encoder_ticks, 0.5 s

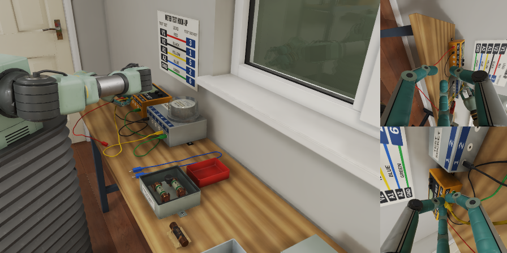R joints 82 13 -100 103 73 -132 6, 615 -66 900, 81 -31 -50, -24 60 -77, 4, tips 0 -6 142, 13 4 145, -10 4 144. L joints 16 52 -9 106 -114 54 -14, 566 303 880, 71 -56 -42, 57 11 82, 28, tips 0 22 146, 19 -11 146, -19 -11 147. Torso joints 299. Base. Camera -446 -830 1397, 82 36 -45, 40 -92 0
2985,2192,914,3219,2876,546,2120,4,0,-6,142,13,4,145,-10,4,144,2230,2636,1943,3257,748,2665,1893,28,0,22,146,19,-11,146,-19,-11,147,299,0,0,2048

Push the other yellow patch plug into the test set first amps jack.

2986,2199,914,3232,2880,538,2130,4,1,-5,143,-13,-2,128,12,0,132,2227,2638,1945,3270,738,2665,1906,28,0,22,147,19,-11,146,-19,-10,147,299,70,76,2026
